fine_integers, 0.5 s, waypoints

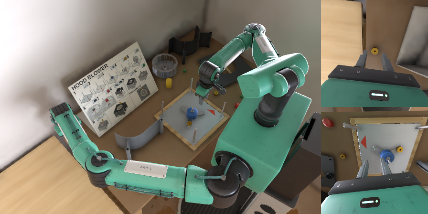R 356 -213 115, 0 0 -100, 4 100 0, 37. L 784 280 51, 0 0 -100, -30 -95 0, 44. Base. Camera 52 632 1277, 32 -48 -81, -83 -55 0
35572,-21270,11543,-695,-31387,-53,3664,78404,27982,5054,31034,-4778,37,4371,0,0,0

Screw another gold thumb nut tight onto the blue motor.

35006,-28157,8681,12123,-28992,-10,4123,78398,27963,5023,31044,-4779,31,4371,-5,-11,0
